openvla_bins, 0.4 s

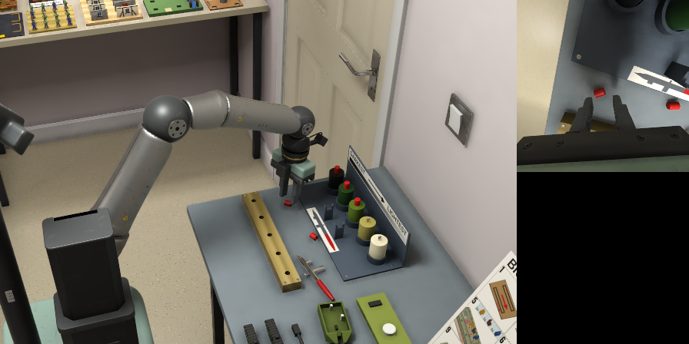R 79 61 1820, -8 81 58, 68 47 -56, 30. Base. Camera 1241, 1 -77 -63

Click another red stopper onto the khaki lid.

130 128 127 111 173 201 69 128 128 128
